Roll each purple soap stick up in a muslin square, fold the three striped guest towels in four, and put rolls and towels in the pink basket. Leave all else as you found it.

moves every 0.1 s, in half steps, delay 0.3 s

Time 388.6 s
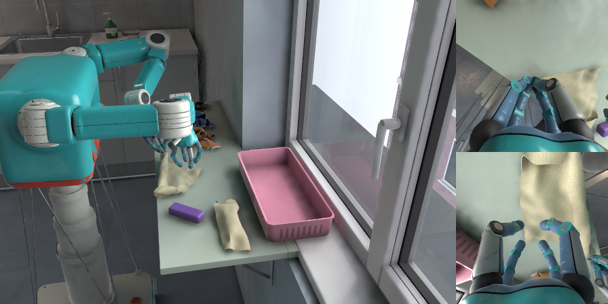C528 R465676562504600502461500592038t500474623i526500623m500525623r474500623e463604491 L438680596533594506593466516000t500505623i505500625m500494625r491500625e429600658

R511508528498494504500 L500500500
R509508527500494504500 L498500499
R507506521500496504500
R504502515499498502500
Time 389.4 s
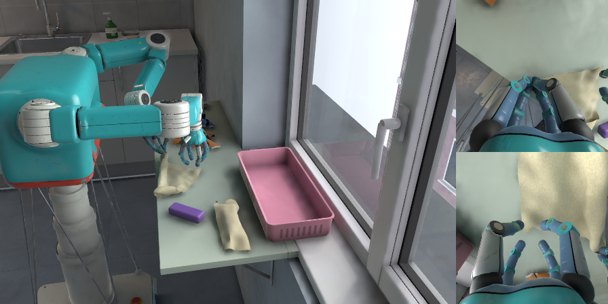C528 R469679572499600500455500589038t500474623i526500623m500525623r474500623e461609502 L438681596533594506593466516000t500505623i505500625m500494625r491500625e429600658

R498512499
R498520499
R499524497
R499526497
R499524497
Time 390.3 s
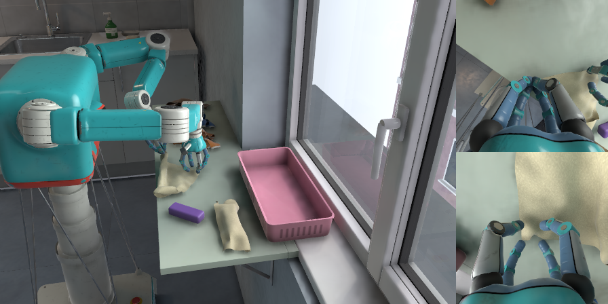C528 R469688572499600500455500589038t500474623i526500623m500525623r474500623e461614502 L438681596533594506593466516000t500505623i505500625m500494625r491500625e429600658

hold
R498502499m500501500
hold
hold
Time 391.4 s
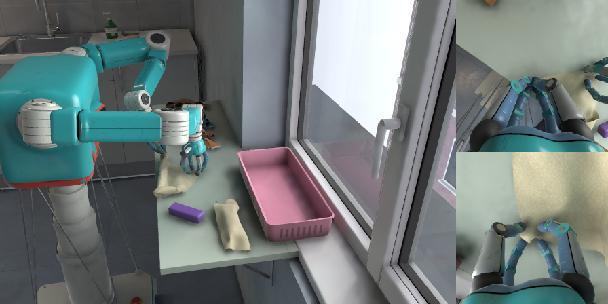C528 R469689572500600500455500589029t500479623i521500623m500521623r479500623e461615503 L438681596533594506593466516000t500505623i505500625m500494625r491500625e429600658

Rt500505500i495500500m500496500r505500500
Rt500504500i495500500m500496500r505500500
Rt500504500i495500500m500496500r505500500
Rt500504500i495500500m500496500r505500500
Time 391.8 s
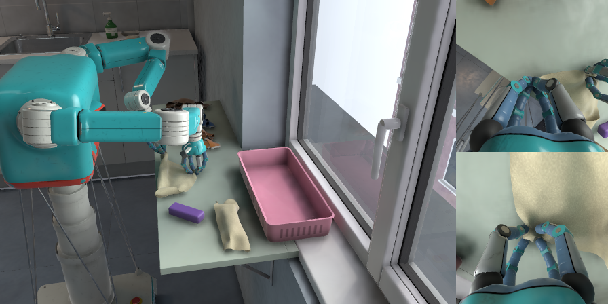C528 R469689572500600500455500589019t500485623i516500623m500517623r484500623e461615503 L438681596533594506593466516000t500505623i505500625m500494625r491500625e429600658

Rt500505500i495500500m500495500r506500500
Rt500505500i499500500m500495500r506500500
Rt500506499m500494499r506500499
Rt500501499i500500499m500498499r508500500
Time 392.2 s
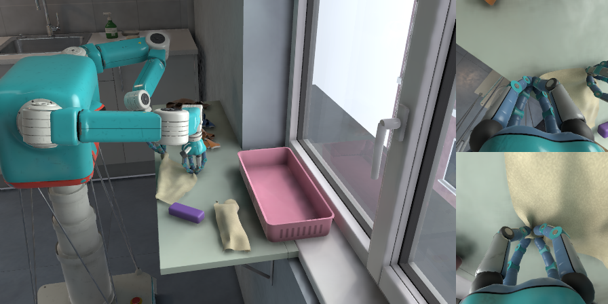C528 R469689572500600500455500589012t500489623i512500624m500515623r489500624e461615503 L438681596533594506593466516000t500505623i505500625m500494625r491500625e429600658

Rt500504498i496500498m500496498r508500499
Rt500512494i483500492m500484492r517500490
Rt500520488i473500483m500474483r526500479
Rt500525483i467500475m500468476r532500471
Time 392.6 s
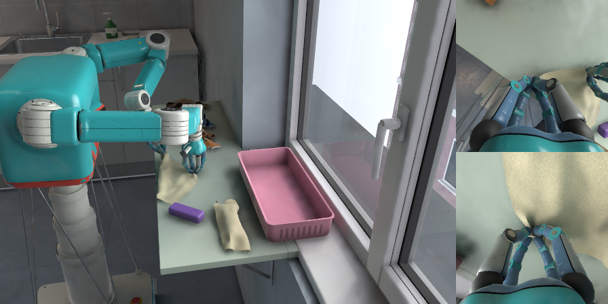C528 R469689572500600501455500589011t500489624i513500624m500514624r492500625e461615503 L438681596533594506593466516000t500505623i505500625m500494625r491500625e429600658

Rm500470477
Ri469500476r531500473
hold
hold
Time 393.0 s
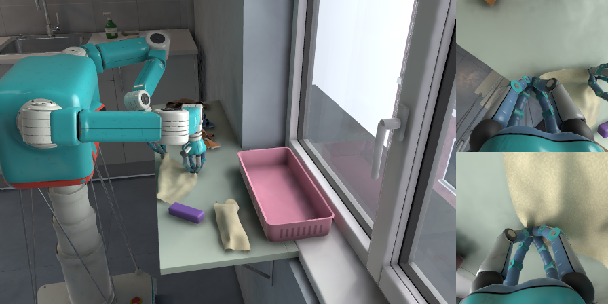C528 R469689572500600500455500589004t500492623i511500623m500509622r494500624e461615503 L438681596533594506593466516000t500505623i505500625m500494625r491500625e429600658

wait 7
R497492496 L502494501
R496478496 L504488502
R496464494m500475479r530500474e504474491 L504482500
R496450491e506466487 L505476498
R496446487502504496500e507464481 L509470500
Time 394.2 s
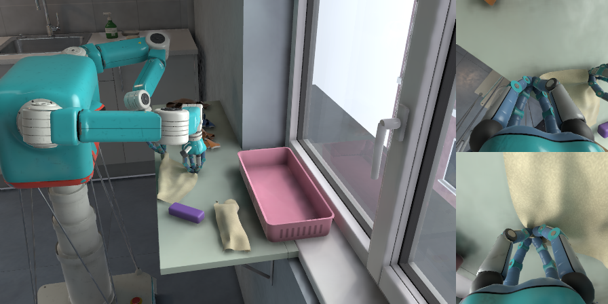C528 R469688571500600500455500589001t500492623i510500623m500506621r495500623e461614502 L438680596533594506593466516000t500505623i505500625m500494625r491500625e429599658

R497448483502508492500 L513466500501500503500
R497450479502510492500 L515460501500500504500
R497452479503512490500 L517456502
R497452479503512490500 L517456502498500504500e487464507
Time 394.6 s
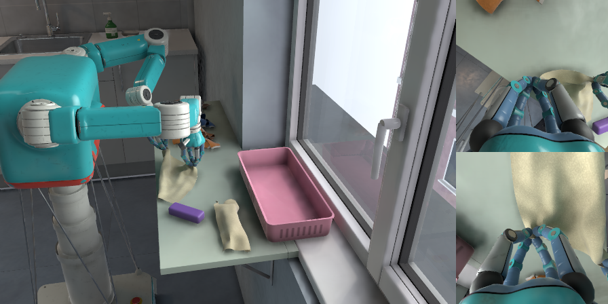C528 R468679570501600501456500590001t500492623i510500623m500506621r495500623e462608499 L440676596533594506593466516000t500505623i505500625m500494625r491500625e428596659

R496450478503512490500 L515456501
R496450476503512490500 L516456499499500502500
R496452476503512490500 L517456502500500504500
R497452479503512490500 L517454502
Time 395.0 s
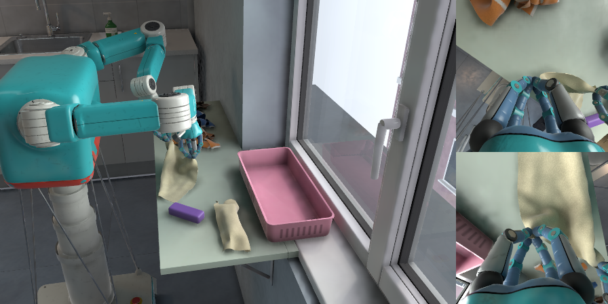C528 R468667565509600503465501594001t500492623i510500623m500506621r495500623e463598491 L444666597530595505594469516000t500505623i505500625m500494625r491500625e425586661

R497452479503512490500 L517456502501500503500
R496452478503512490500 L518456500498500504500
R497452479503512490500 L518456500498500504500
R498450481504510493500 L517454502
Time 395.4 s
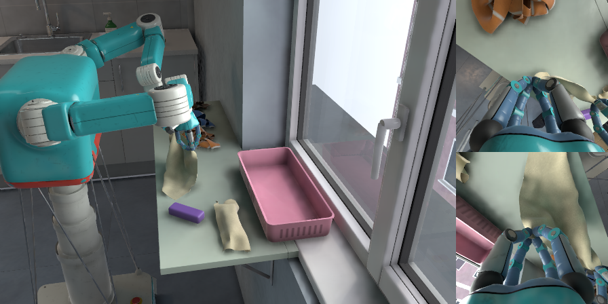C528 R468657559517598504474501597001t500492623i510500623m500506621r495500623e463591485 L448656597528596505595472516000t500505623i505500625m500494625r491500625e423581662

R497450483503506495500 L517452502e488470496
R498450486500504496500 L518452500e489474499
R499450488 L516452499e492480498
R502450492 L517450502
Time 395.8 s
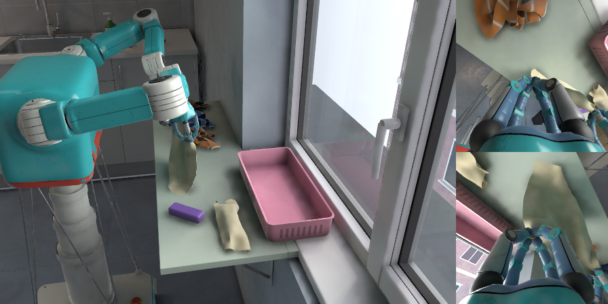C528 R468646555524597505482500598001t500492623i510500623m500506621r495500623e461585480 L452647597526597504595474516000t500505623i505500625m500494625r491500625e420576663

R502450492 L518450500
R500450491 L518450500
R501450489e488472487 L518450500
R500448491e487470489 L518450500
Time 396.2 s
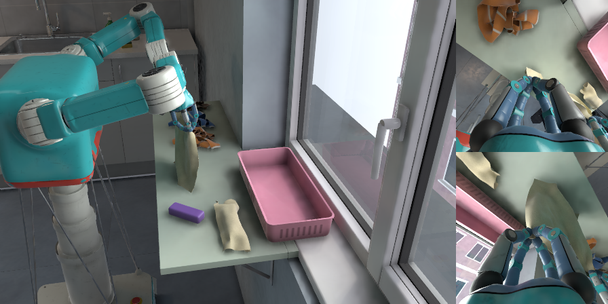C528 R468636553525597504483500599001t500492623i510500623m500506621r495500623e459579478 L456636598526597504595474516000t500505623i505500625m500494625r491500625e418571662

R500452491 L515452501
R499462493 L512460499
R500472496 L509472500
R499484497 L504486500
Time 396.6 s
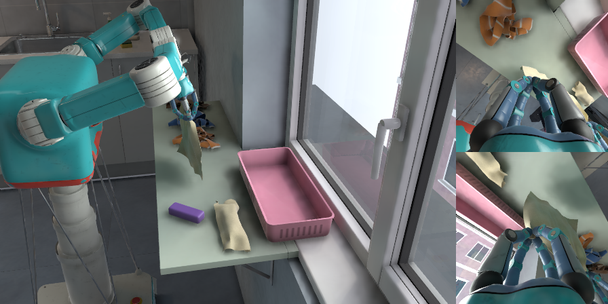C528 R469625551525597504483500599001t500492623i510500623m500506621r495500623e457573476 L460626598526597504595474516000t500505623i505500625m500494625r491500625e417568661

hold
hold
hold
hold
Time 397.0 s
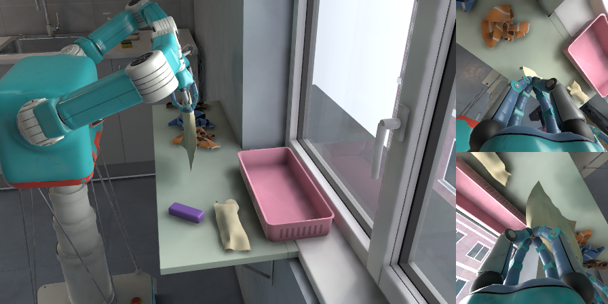C528 R469621550525597504483500599001t500492623i510500623m500506621r495500623e456572475 L462621598526597504595474516000t500505623i505500625m500494625r491500625e417567660

hold
hold
hold
hold
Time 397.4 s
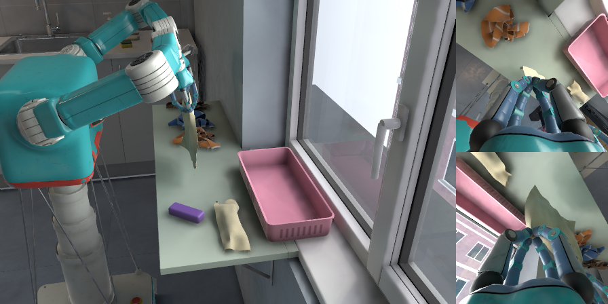C528 R469621550525597504483500599001t500492623i510500623m500506621r495500623e456572475 L462621598526597504595474516000t500505623i505500625m500494625r491500625e417567660

hold
hold
hold
hold
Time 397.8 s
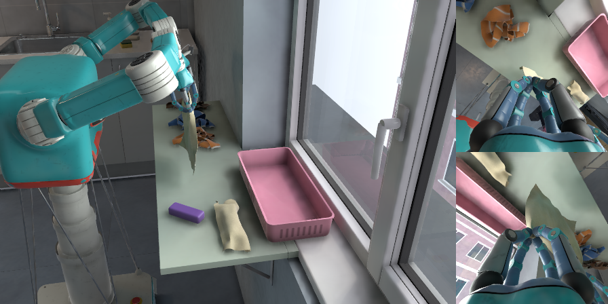C528 R469621550525597504483500599001t500492623i510500623m500506621r495500623e456572475 L462621598526597504595474516000t500505623i505500625m500494625r491500625e417567660

hold
hold
hold
R487500496501500503500 L486498497500500504500
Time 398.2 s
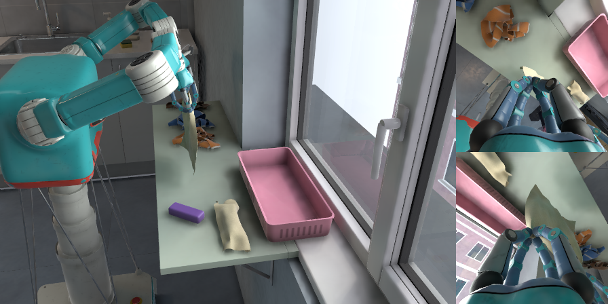C528 R469621550525597504483500599001t500492623i510500623m500506621r495500623e456572475 L462621598526597504595474516000t500505623i505500625m500494625r491500625e417567660

R472502493499500506500 L471502495498500508500
R459504488497500510500 L457504492500500509500
R448506488498500513500 L449504490499500511500
R446508487498500513500 L445504488498500513500
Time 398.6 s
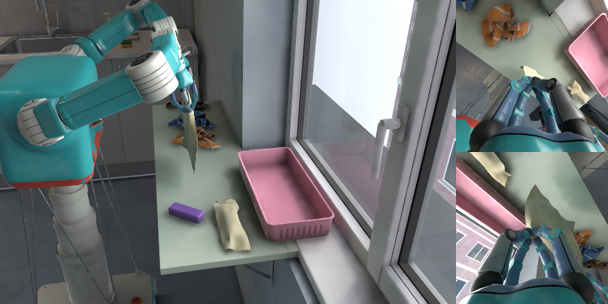C528 R467621549523597504483500599001t500492623i510500623m500506621r495500623e456572475 L460621597523597504596476516000t500505623i505500625m500494625r491500625e417567661

R446508487498500513500 L445506490497498514500e495494502
R445508486497500514500 L446508491497500514500
R445508486496500513500 L447506489497500514500
R447510485496500512500 L445506490498500513500
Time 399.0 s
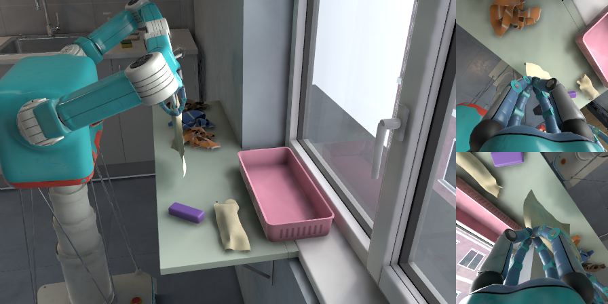C528 R456623547515599503483500599001t500492623i510500623m500506621r495500623e456573473 L449623595515599503597485516000t500505623i505500625m500494625r491500625e416566661

R449510486498500513500e498498495 L446508491498500513500
R454512488498502513500 L454512493498498513500
R462518490496500512500 L463516493499498511500
R475524492 L473522496498500508500
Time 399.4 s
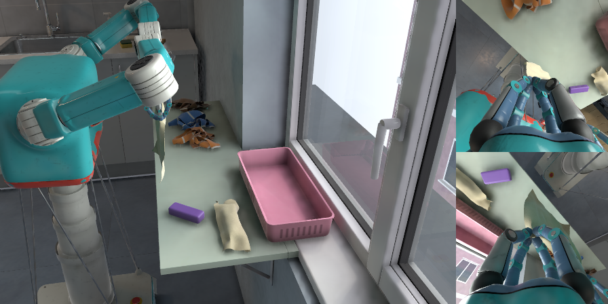C528 R444626544505600501483499599001t500492623i510500623m500506621r495500623e456573472 L437625592505600501598495516000t500505623i505500625m500494625r491500625e416566661

R483528494497500505500 L483528498499500506500
R486530497499500506500 L487530500500500504500
R490532497 L488530501500500504500
R499530497498500504500 L499528502500500504500
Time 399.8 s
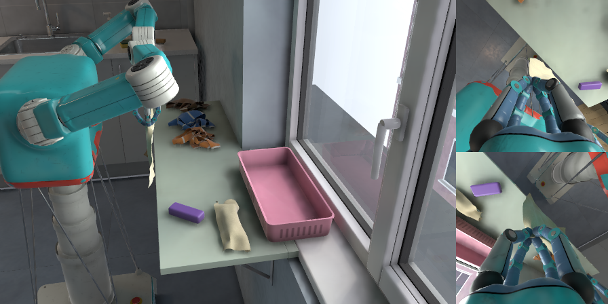C528 R437630542499600500483500599001t500492623i510500623m500506621r495500623e457575473 L430630591498600499599502517000t500505623i505500625m500494625r491500625e417568661

R509526500 L510526503
R525524504 L524524505
R538522505 L537522507500500500500
R545520504 L545520509
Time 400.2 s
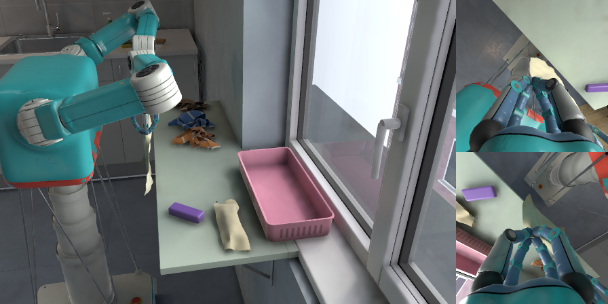C528 R436637542495600500483499599001t500492623i510500623m500506621r495500623e459580473 L429637591495600499598505517000t500505623i505500625m500494625r491500625e420572661

R547518505 L547520510
R547520508 L548520511
R547520508 L548520511e509514496
R548518506 L547518510
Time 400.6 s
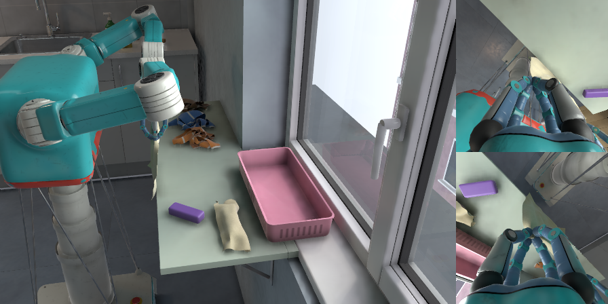C528 R444642544495600500483499599001t500492623i510500623m500506621r495500623e460584473 L437642592494600499598506517000t500505623i505500625m500494625r491500625e422576661

R545518504500500500500 L546516507
R528510503 L529510505
L509502504
hold
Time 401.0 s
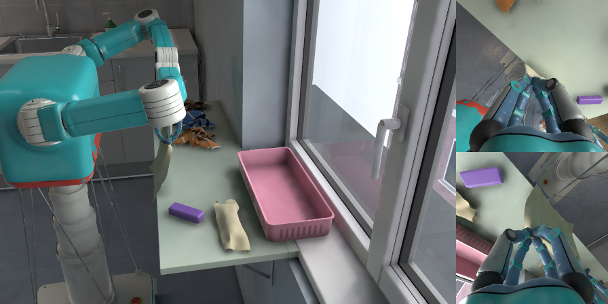C528 R455647545494600500483500599001t500492623i510500623m500506621r495500623e461588473 L447647594494600499598506517000t500505623i505500625m500494625r491500625e424580660

L499498502
hold
R503500499 L502500501
R514508503 L514508503
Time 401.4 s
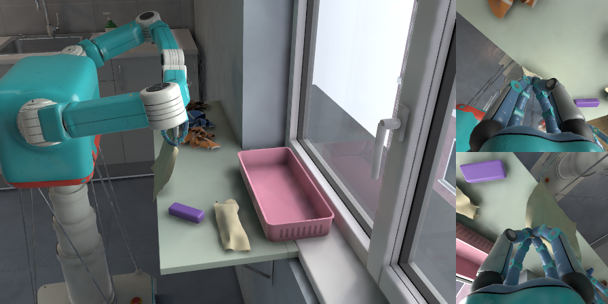C528 R457648546494600500483499599001t500492623i510500623m500506621r495500623e461589474 L450648594494600499598506517000t500505623i505500625m500494625r491500625e424580660

R531518504e503510508 L532518507
R542528505e504514511 L542526510
R541530507499500497500m500475480 L543530508499500497500
R538532505 L539532506500500496500
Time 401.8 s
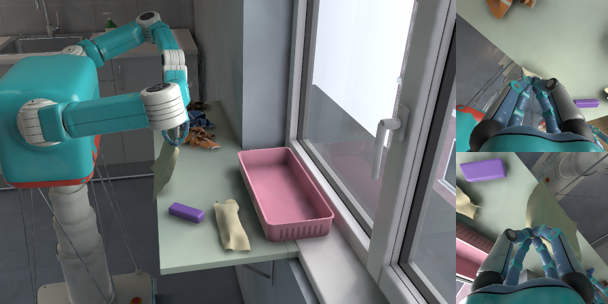C528 R459649546494600500483499599001t500492623i510500623m500506621r495500623e462590474 L452649595494600499598506517000t500505623i505500625m500494625r491500625e425582659

R538532505 L537532507
R539532506502500496500 L538532508
R539532506 L538534508502500496500
R538534505499500497500 L537532507500500496500
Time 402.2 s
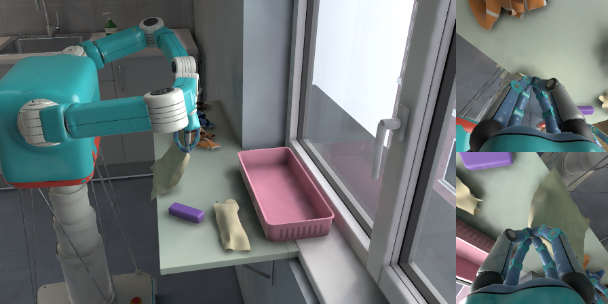C528 R468657548495600499483500599001t500492623i510500623m500506621r495500623e463594477 L461656596495600499598505517000t500505623i505500625m500494625r491500625e428587657

R538532505499500497500 L537532507
R539532506 L537532507501500498500
R539532506500500496500 L535530506502500496500
R538532505 L537530507
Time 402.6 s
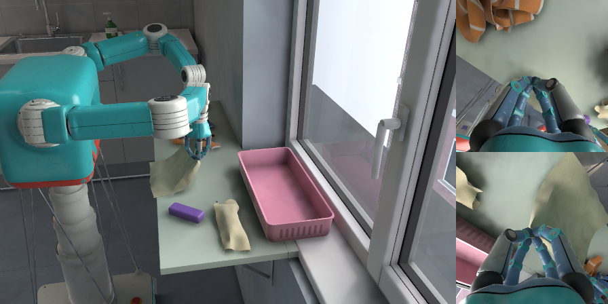C528 R477664549497600500484500599001t500492623i510500623m500506621r495500623e463600480 L470664598497600499599503517000t500505623i505500625m500494625r491500625e431593654

R535532506 L537532507499500497500
R535530506501500498500 L535532506499500497500
R533530505502500496500 L533530505
R527528504501500494500e499514515 L527526504501500494500
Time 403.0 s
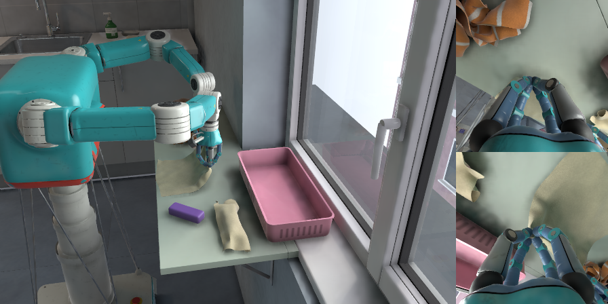C528 R485672551498600500483500599001t500492623i510500623m500506621r495500623e464605484 L478672599498600500599502517000t500505623i505500625m500494625r491500625e433599650

R523524503500500491500e499510511 L522524504503500490500
R519520503501500489500e499508506 L518522504503500490500
R514522503503500490500 L514520503501500489500
R513520502504500488500 L513520502502500487500
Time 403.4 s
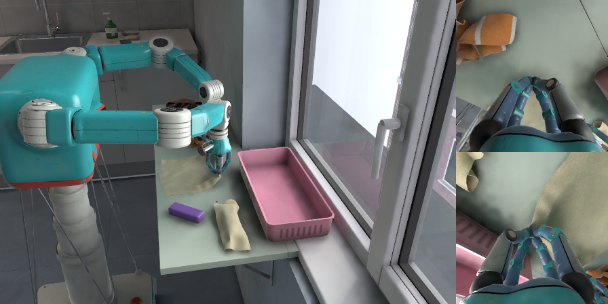C528 R492679552500600500483500599001t500492623i510500623m500506621r495500623e464608487 L485678601500600500599500517000t500505623i505500625m500494625r491500625e434603648

R513520502502500487500 L511522501502500487500
R511516501500500491500 L509516500502500492500
R506512501501500494500 L506510501501500494500
L504504502
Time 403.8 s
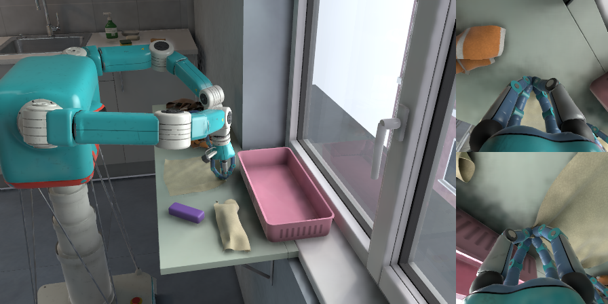C528 R496684553509600502483500599001t500492623i510500623m500506621r495500623e463611488 L489684601509600502598490517000t500505623i505500625m500494625r491500625e435606647

R498500499
hold
hold
R497498496t500521485i471500478m500476481r528500476 L496496503t500479485i469500473m500534474r533500474
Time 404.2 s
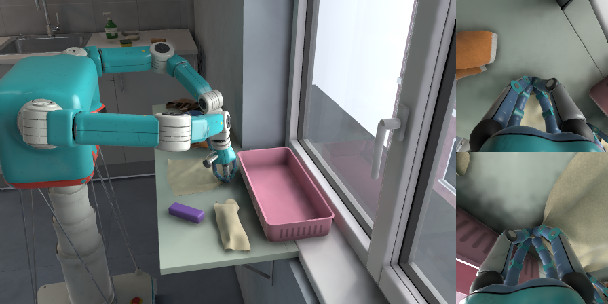C528 R498687553513599503483500599001t500492623i510500623m500506621r495500623e463612488 L491687602513599502598487516000t500505623i505500625m500494625r491500625e435607646

R496496494t500511491i482500487m500487490r516500487 L496494504t500490492i482500485m500520485r520500485
R495496493t500497498i499500497m500503499r497500497 L496494504t500505498i503500495m500499495r501500495
R496496491t500489500i508500500m500512502r487500500 L495494506t500513500i513500498m500488498r491500498
R496494491t500489501i509500501m500513503r486500501 L495494506t500514501i514500500m500486499r490500499
R496494494t500490501i509500501m500513503r487500501 L496494504t500512501i511500501m500488500r489500500
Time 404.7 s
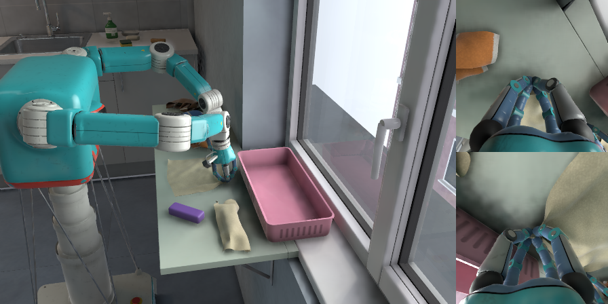C528 R497687552513599503483499599003t500491622i511500623m500507621r494500622e463612487 L490686602513599502598487516000t500507622i506500624m500494624r490500624e434607647

R496492496t500497500i504500501m500506501r494500501 L494494504t500504501m500494501r495500501
R496494496m500501500r499500500 L494494504
Ri499500500 Lt500498500
R498496499t500501500
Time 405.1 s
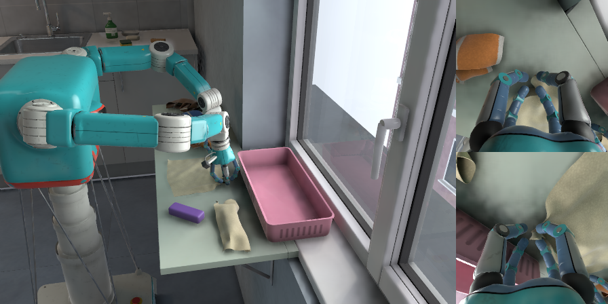C528 R497686551513599502483500599027t500480623i520500623m500520623r480500623e463611485 L489686603513599502598487517026t500521623i518500623m500481623r481500623e434606649

R498496499
hold
hold
hold
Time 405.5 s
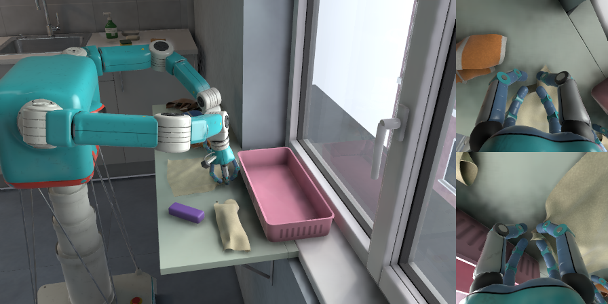C528 R497686550513599502483500599025t500481623i519500623m500519623r481500623e463611485 L489686604513599502598487517025t500519623i519500623m500481623r481500623e434606649

hold
R496484498t500492500i508500500m500508500r492500500 L497486501t500508500i508500500m500493500r493500500
R494468495t500484500i516500500m500516500r484500500 L496474504m500492500
R491456491t500476500i524500500m500524500r476500500 L493464505r493500500
R489452490500498500500t500479500i523500500m500522500r477500500 L490460506e496468509
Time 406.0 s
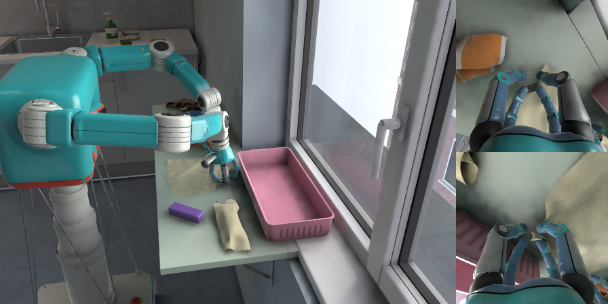C528 R496685550513599502483500599026t500480623i520500623m500520623r480500623e463610484 L489685604513599502598487517026t500520623i520500623m500480624r480500623e434605649

R488456487499488502500t500486500 L487462504e496470509
R487468487499478502500m500508500r492500500 L484468505501500503500
R488478483496472503500 L481474506500500504500
R487484482496468503500i501500500 L481478506498500504500
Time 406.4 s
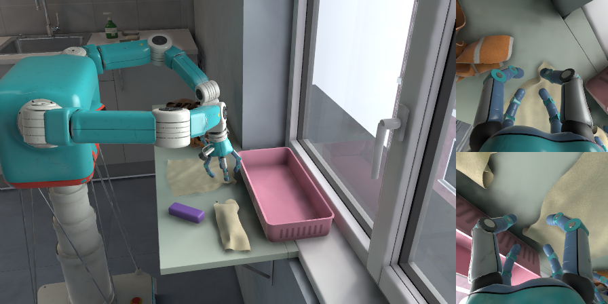C528 R495676548513599503481500598070t500457623i541500623m500541623r459500623e464606481 L488678605513599502598486516040t500527623i527500623m500473624r474500623e433601651

R486486484498468504500e498488481 L480480508498500504500
R487486482497468505500e497484483 L479480505500500504500
R487486482496466504500e497492483 L479478505500500504500
R487488482496466503500e498496486 L479478505500500504500
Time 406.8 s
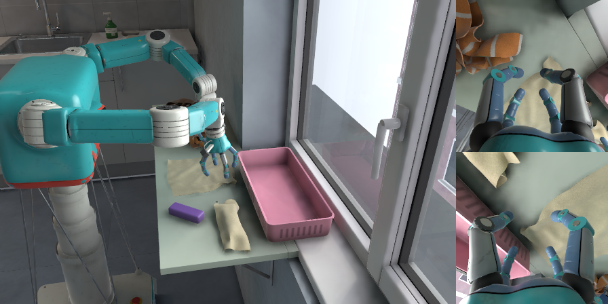C528 R492672544510599504457501590079t500453623i547500623m500546623r454500623e463602476 L483673606510599502598489516040t500527623i527500623m500473624r473500623e430596655

R487488482498468504500 L479480505499500506500
R487486482498466504500 L479480505
R485488481498466504500 L479480505498500504500
R486486484496468503500 L481478506500500504500
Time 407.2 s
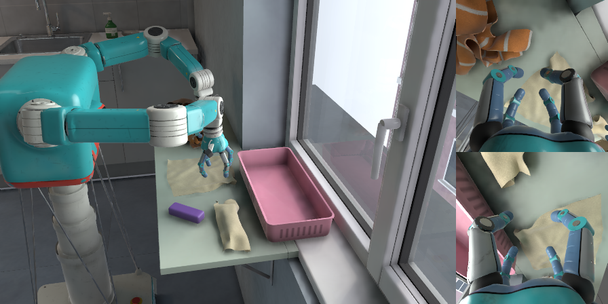C528 R489670541507600503436502576079t500453623i547500623m500546623r454500623e463600472 L479668608507600501598493517040t500527623i527500623m500473624r473500623e429593658

R486486484496468503500 L479480505500500504500
R487486482498466504500 L479480505500500504500
R487488482497466505500 L481480506500500504500
R487488482496468504500 L480482504498500504500
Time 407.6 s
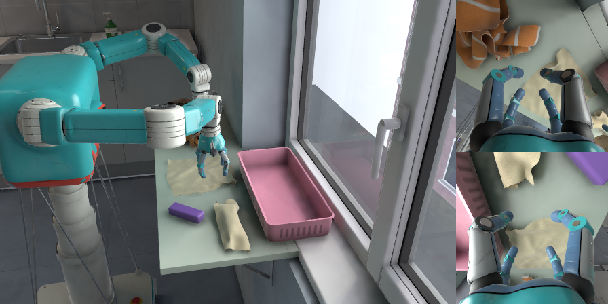C528 R486667537504600503418501557079t500453623i547500623m500546623r454500623e462599468 L475665609504600501599496517040t500527623i527500623m500473624r473500623e427591660

R482490478496468503500 L480484504498500504500
R478494471499466502500e493490474 L479484503500500504500
R476502463499466502500 L479486498
R471506459500468500500 L480488499
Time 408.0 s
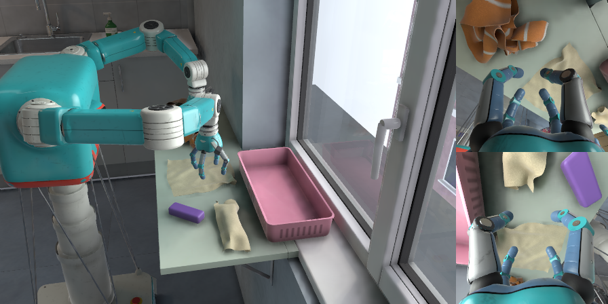C528 R483665532500600500406500534079t500453623i547500623m500546623r454500623e461598464 L471661610501600500599499517040t500527623i527500623m500473624r473500623e425589663

R469510455500468500500 L479490501
R467512454500466500500 L479490498
R468512453500466500500 L479492496
R468512453499468502500 L479492496
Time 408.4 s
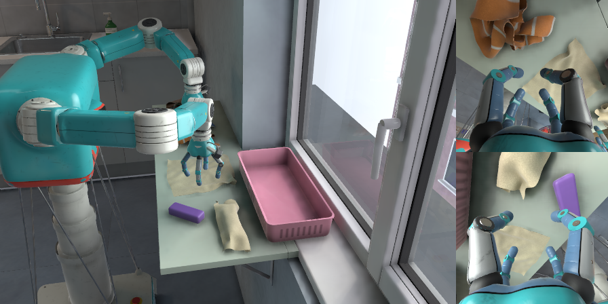C528 R477667524500600500400500509079t500453623i547500623m500546623r454500623e458597455 L466659610500600500599500517040t500527623i527500623m500473624r473500623e423587665

R468512453500468500500 L479492496
R467510454500468500500 L479494496
R473506464500474500500 L484494496
R483504476500482500500 L489494499
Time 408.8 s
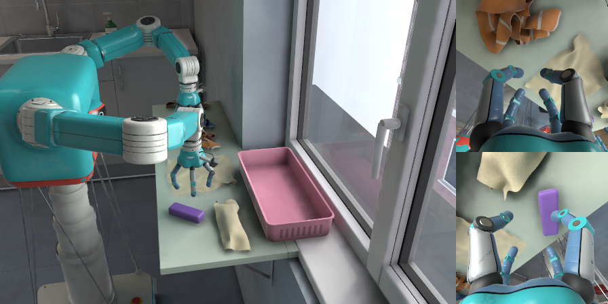C528 R471670513500600500401500483079t500453623i547500623m500546623r454500623e453598445 L462658609500600500599500517040t500527623i527500623m500473624r473500623e422586666

R490502488
hold
R498498499500500500500
hold
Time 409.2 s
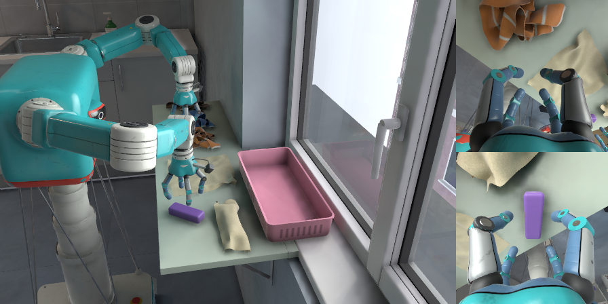C528 R467672507500600500405500469079t500453623i547500623m500546623r454500623e450598440 L460657609500600500599500517040t500527623i527500623m500473624r473500623e421585667

R500498500
R500506500
R501516498
R504526497
R502534496
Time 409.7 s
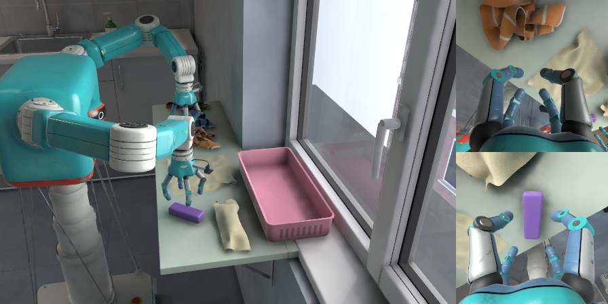C528 R467673507500600500405500469079t500453623i547500623m500546623r454500623e450598440 L460657609500600500599500517040t500527623i527500623m500473624r473500623e421585667

R502534496
R501530498
R500526500e504508504
R498524499
